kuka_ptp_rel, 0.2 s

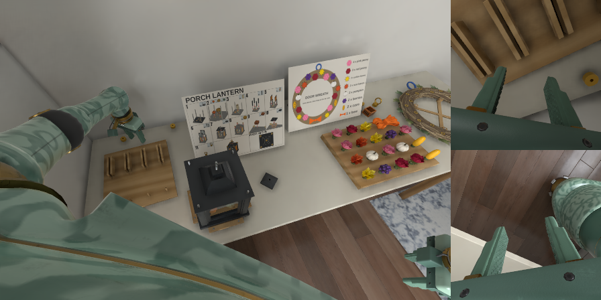R joints 72 76 -109 118 84 -70 -14, 301 -370 201, 1 0 -100, -99 12 -1, 48. L joints 40 46 -44 32 90 -76 -1, 414 580 99, 0 -1 -100, -2 100 -1, 49. Torso joints 488. Base. Head 24 55. Camera 92 29 754, 52 23 -82, 40 -92 0

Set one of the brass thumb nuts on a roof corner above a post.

R: PTP_REL {A1 -0.01, A2 0.00, A3 0.00, A4 -0.07, A5 0.03, A6 0.05, A7 -0.10}
L: PTP_REL {A1 -0.02, A2 0.03, A3 -0.02, A4 0.12, A5 -0.02, A6 -0.03, A7 0.12}
SET_base({forward -11.2, left 24.4, turn_left -1.61})
